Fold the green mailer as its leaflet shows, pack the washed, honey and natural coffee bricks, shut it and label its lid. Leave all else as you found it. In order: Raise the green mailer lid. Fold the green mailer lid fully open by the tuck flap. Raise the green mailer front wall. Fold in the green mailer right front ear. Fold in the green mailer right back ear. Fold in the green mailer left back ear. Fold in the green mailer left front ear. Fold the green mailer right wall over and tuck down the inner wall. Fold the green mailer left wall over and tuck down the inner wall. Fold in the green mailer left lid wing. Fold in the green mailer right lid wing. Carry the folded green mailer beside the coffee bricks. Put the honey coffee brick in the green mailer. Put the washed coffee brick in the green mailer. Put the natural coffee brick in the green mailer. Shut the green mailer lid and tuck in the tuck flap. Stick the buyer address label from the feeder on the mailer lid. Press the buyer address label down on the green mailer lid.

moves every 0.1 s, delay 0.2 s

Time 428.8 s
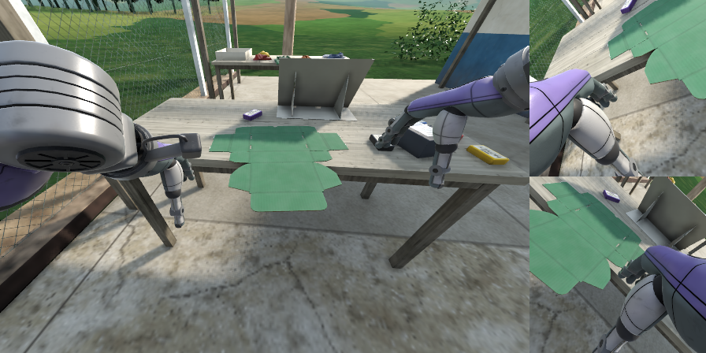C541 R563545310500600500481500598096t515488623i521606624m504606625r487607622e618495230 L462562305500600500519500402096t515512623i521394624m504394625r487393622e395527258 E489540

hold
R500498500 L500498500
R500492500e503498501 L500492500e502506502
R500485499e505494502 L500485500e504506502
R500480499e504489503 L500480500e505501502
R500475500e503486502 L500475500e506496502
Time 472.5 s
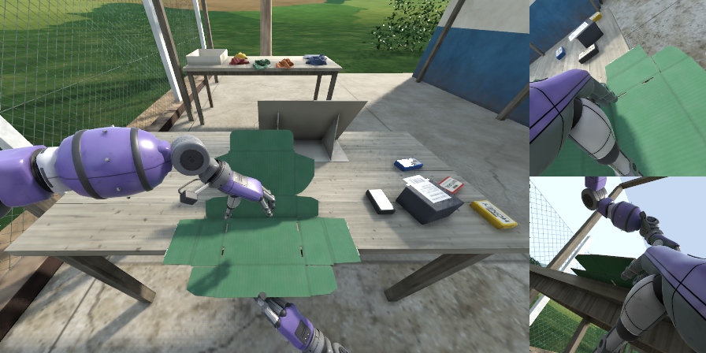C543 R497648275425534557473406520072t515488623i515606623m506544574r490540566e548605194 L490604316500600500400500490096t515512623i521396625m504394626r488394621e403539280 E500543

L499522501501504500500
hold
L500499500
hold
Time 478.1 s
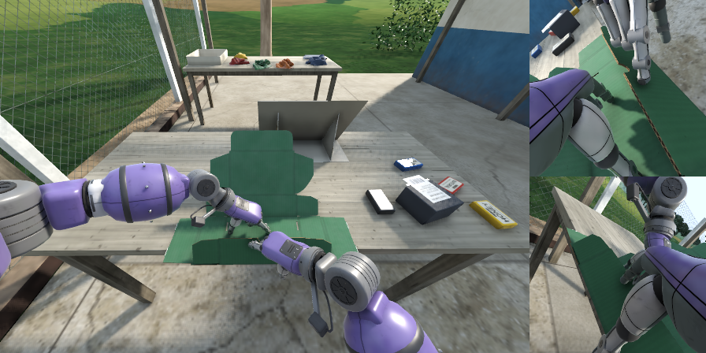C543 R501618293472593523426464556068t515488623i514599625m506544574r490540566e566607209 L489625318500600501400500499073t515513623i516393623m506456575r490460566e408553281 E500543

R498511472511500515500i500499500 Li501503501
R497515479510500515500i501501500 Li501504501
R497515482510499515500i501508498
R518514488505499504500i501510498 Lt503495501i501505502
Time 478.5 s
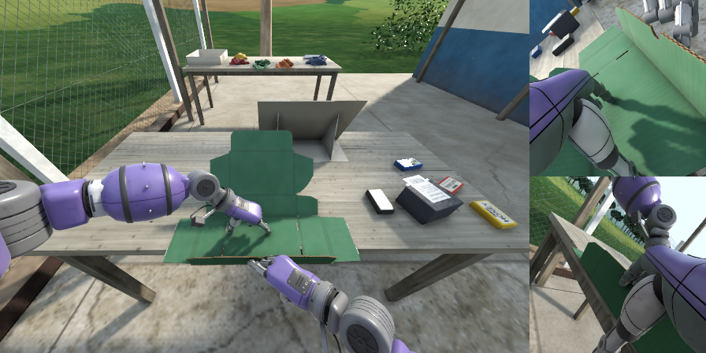C543 R500619282455582535434443550066t515488623i514594626m506544574r490540566e576599192 L489625318500600501400500499073t515513622i515393623m506456575r490460566e408553281 E500543

R543510493498497492500i500509498e547468509 Li501507502
R550501494495494487500e538465501 Li500509503
R552499494495493485500e541458508 Lt502496501i501510503
R553499495495493484500e544450516 Li501511503
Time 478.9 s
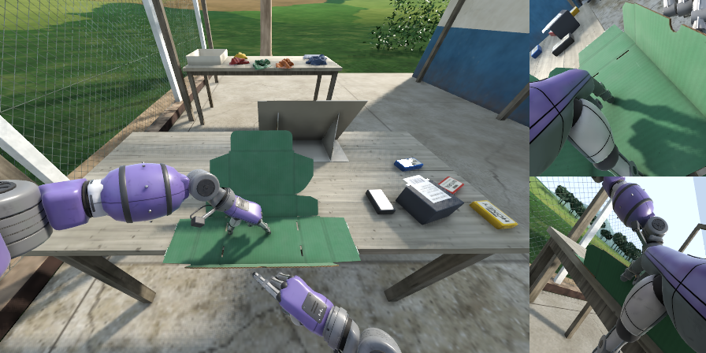C543 R507624276449577539437436543071t515488623i515604624m506544574r490540566e598587197 L489625317500600501400500500072t516512623i516394623m506456575r490460566e407553280 E500543

R553499495495492484500e542443522 L500506498i501512503
R545498498496492484500e531449522
R537497503498493483500e520460521 Lt501496500i501512503
R529496506499493482500e512474515
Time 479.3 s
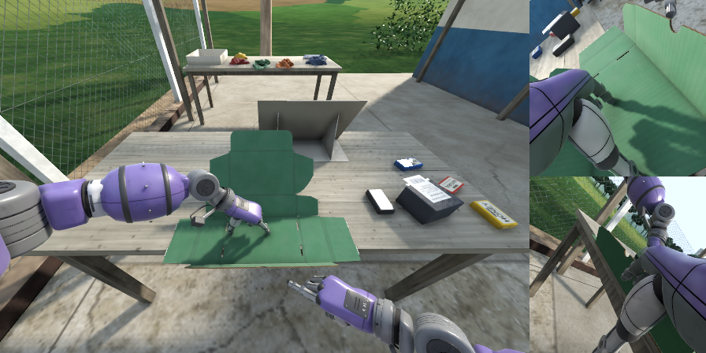C543 R530623273464589529420455540071t515488623i515604624m506544574r490540566e616566202 L489625317501600501400501500071t516512623i516396624m506456575r490460566e407553280 E500543

R524495508500493482500e507483513
R520495509501494482500e504490511 Lt502497501
R520494510501494482500e504491512 Lt500496501
R520495511501494482500 Lt500496501i500511502
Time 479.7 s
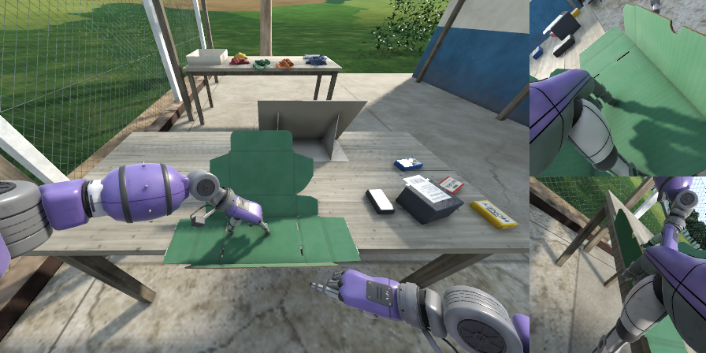C543 R544622274485596524408477531071t515488623i515604624m506544574r490540566e623553210 L489625317501600501400501500069t516511622i516398625m506456575r490460566e408553280 E500543

R519495510501494482500 Li500510502
R513496507501496487500
hold
hold
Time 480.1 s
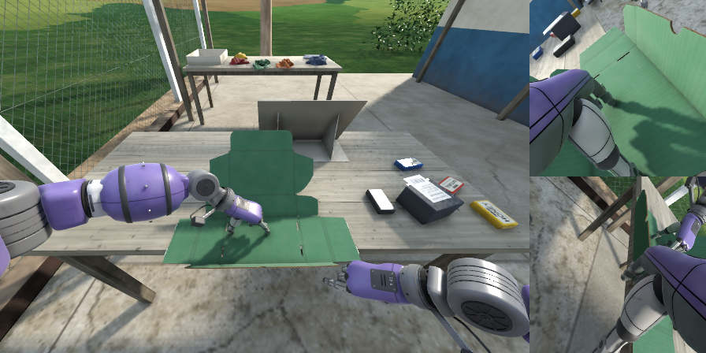C543 R553619278508596525403502522071t515488623i515604624m506544574r490540566e625549215 L489625317501600501400501500069t516511622i515399625m506456575r490460566e407553280 E500543

hold
Lt500497500
hold
hold
Lt499496501
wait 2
R501502514e497511506 Li501510502
R501502526500499501500e493524510
